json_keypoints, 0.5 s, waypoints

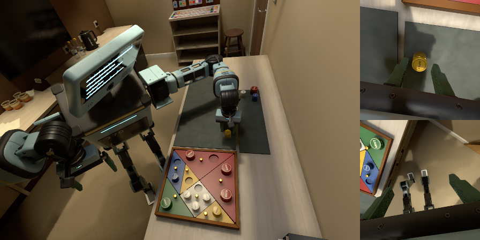R 413 -129 274, 0 0 -100, 0 -100 0, 110. L 382 453 68, 0 0 -100, -72 -69 0, 47. Base. Camera 829 62 767, -67 23 -70, 48 86 -17
{"right": {"points": [413.1, -128.6, 393.6, 413.2, -63.6, 273.7, 412.9, -193.6, 273.6]}, "left": {"points": [382.0, 453.3, 188.2, 358.0, 430.1, 68.3, 406.2, 476.2, 68.2]}, "base": [0.0, 0.0, 0.000]}

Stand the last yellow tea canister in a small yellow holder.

{"right": {"points": [412.9, -128.5, 393.7, 413.0, -63.4, 273.7, 412.7, -193.4, 273.7]}, "left": {"points": [379.6, 456.1, 159.7, 364.7, 441.4, 39.7, 394.8, 470.2, 39.7]}, "base": [0.0, 0.1, 0.000]}
